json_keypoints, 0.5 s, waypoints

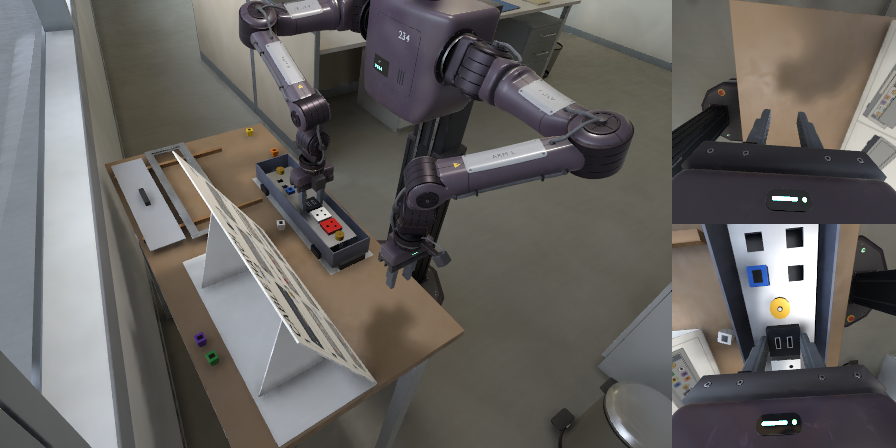R 362 6 56, -1 0 -100, -100 -1 1, 44. L 348 368 94, 0 0 -100, 100 0 0, 38. Base. Camera 841 774 830, -43 -58 -69, -83 55 6
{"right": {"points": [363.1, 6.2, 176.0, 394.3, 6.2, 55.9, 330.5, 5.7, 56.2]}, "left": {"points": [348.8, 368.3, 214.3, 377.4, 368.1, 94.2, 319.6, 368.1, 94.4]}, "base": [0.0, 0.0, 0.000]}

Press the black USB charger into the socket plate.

{"right": {"points": [363.4, 6.0, 182.9, 399.5, 6.0, 62.6, 325.7, 5.5, 63.1]}, "left": {"points": [348.4, 368.1, 213.9, 376.9, 368.1, 93.8, 319.1, 368.1, 94.0]}, "base": [0.0, -0.1, 0.000]}
